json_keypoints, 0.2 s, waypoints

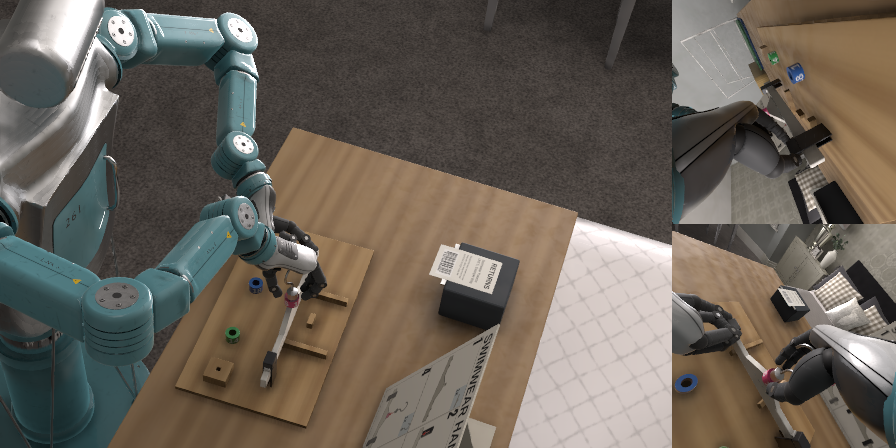R 522 -1 113, 0 -1 -100, 92 39 -1, 30, tips 15 24 124, 23 69 125, 7 69 125. L 515 114 75, 93 1 -37, -1 100 1, 10, tips 19 -29 124, 19 -64 125, 6 -45 63. Base. Camera 848 -1118 1584, -15 65 -74, 95 29 6
{"right": {"points": [522.4, -0.1, 232.6, 499.1, -10.7, 112.8, 544.9, 8.9, 112.5], "thumb": [15.3, 24.3, 124.1], "index": [23.5, 69.1, 125.3], "middle": [6.6, 69.2, 125.2]}, "left": {"points": [403.7, 112.6, 119.7, 515.1, 129.0, 75.6, 515.3, 99.0, 75.2], "thumb": [18.8, -29.2, 123.9], "index": [18.5, -63.5, 125.0], "middle": [6.0, -44.9, 63.0]}, "base": [0.0, 0.0, 0.000]}

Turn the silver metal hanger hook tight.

{"right": {"points": [523.7, -0.5, 233.4, 511.9, -22.8, 113.4, 534.9, 22.2, 113.4], "thumb": [14.5, 23.7, 124.1], "index": [23.5, 69.2, 125.3], "middle": [6.6, 69.8, 125.2]}, "left": {"points": [403.8, 112.6, 116.6, 515.1, 123.8, 72.1, 515.2, 103.8, 71.8], "thumb": [23.7, -57.9, 112.0], "index": [20.0, -36.2, 112.9], "middle": [6.0, -45.0, 63.0]}, "base": [-0.7, 0.2, 0.000]}
